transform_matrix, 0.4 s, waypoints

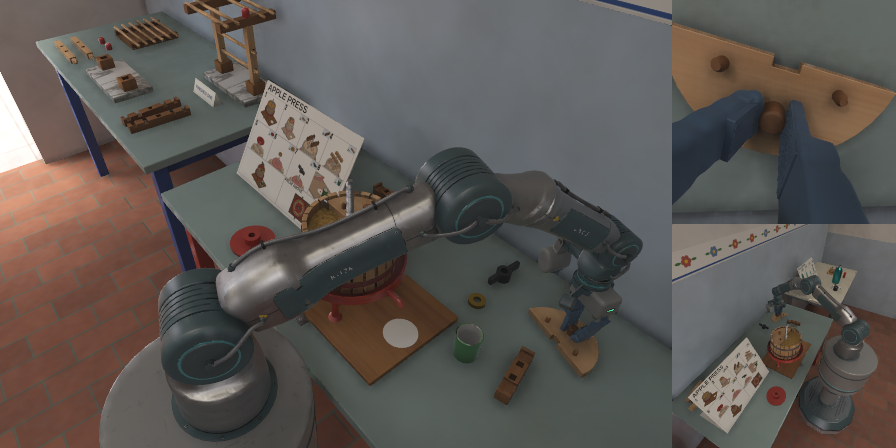R 713 -209 29, 0 0 -100, 27 96 0, 18. Base. Camera -48 -474 904, 41 63 -66, 83 -56 -2
matrix: -0.962 0.274 0.001 0.713 0.274 0.962 -0.002 -0.209 -0.001 -0.002 -1.000 0.029; gripper: 0.018
base: 0.000 0.000 0.000

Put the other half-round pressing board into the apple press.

matrix: -0.992 -0.123 0.011 0.668 -0.123 0.992 -0.001 -0.168 -0.011 -0.002 -1.000 0.108; gripper: 0.000
